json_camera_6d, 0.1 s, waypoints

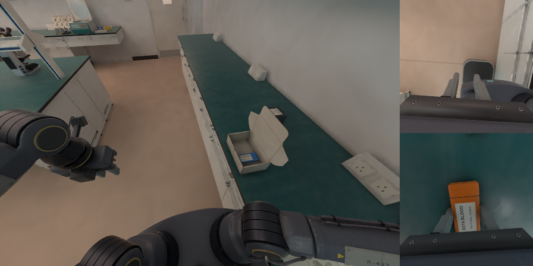R 704 631 410, 0 66 75, 29 72 -63, 53. L -275 119 403, -3 53 85, 98 -15 13, 30. Base. Camera 740, 0 -67 -75
{"right": {"position": [0.704, 0.631, 0.410], "rotation": [0.958, -0.213, 0.191, 0.286, 0.719, -0.633], "gripper": 0.053}, "left": {"position": [-0.275, 0.119, 0.403], "rotation": [-0.192, -0.835, 0.516, 0.981, -0.149, 0.125], "gripper": 0.030}, "base": [0.000, 0.000, 0.000]}

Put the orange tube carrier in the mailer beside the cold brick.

{"right": {"position": [0.704, 0.631, 0.409], "rotation": [0.961, -0.208, 0.184, 0.278, 0.719, -0.637], "gripper": 0.013}, "left": {"position": [-0.275, 0.118, 0.403], "rotation": [-0.192, -0.835, 0.516, 0.981, -0.149, 0.124], "gripper": 0.030}, "base": [0.001, 0.000, 0.000]}
